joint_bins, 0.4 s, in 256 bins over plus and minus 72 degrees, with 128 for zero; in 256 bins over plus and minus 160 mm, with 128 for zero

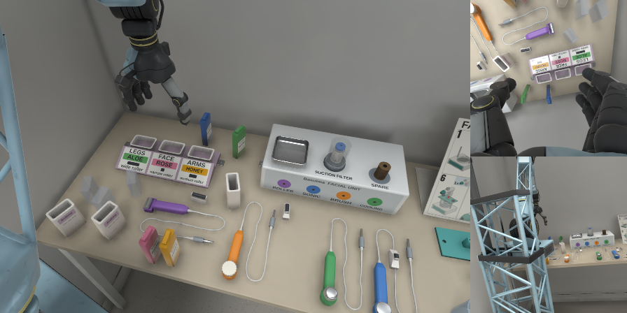R joints -3 19 23 110 -9 53 -59, 597 228 308, 0 0 -100, 0 100 0, 125, tips 0 -77 176, 30 71 178, 0 71 178, -30 71 178. Torso joints 506. Camera 163 -264 831, 56 34 -75, 52 -86 -1

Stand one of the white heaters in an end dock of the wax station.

126 124 129 140 130 120 132 165 128 135 128 128 117 128 128 117 128 128 117 128 128
